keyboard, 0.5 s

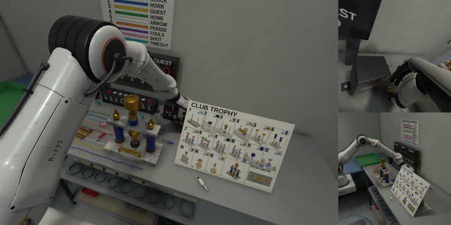R 119 581 677, 0 100 0, 91 0 42, 30, tips 21 41 177, 34 92 178, 9 92 178, -14 57 94, -30 55 84. Base. Camera 634, 5 62 78, 100 -8 0

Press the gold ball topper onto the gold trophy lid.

> f29 x1
